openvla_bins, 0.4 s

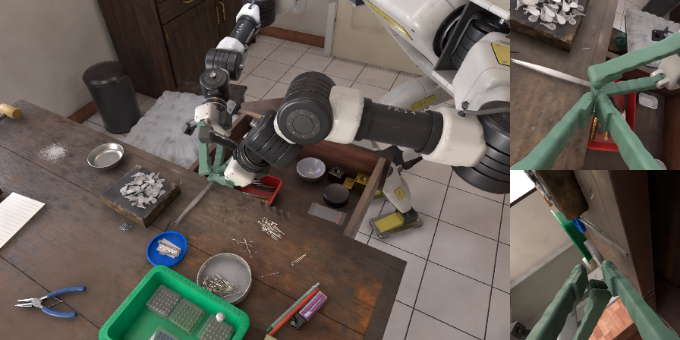R -102 5 803, 0 88 -47, 45 41 79, 20. L -72 12 780, -42 25 87, 41 -81 42, 1. Camera 762, -5 -69 -72

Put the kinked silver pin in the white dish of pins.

127 128 126 126 133 128 41 128 128 125 142 127 111 0
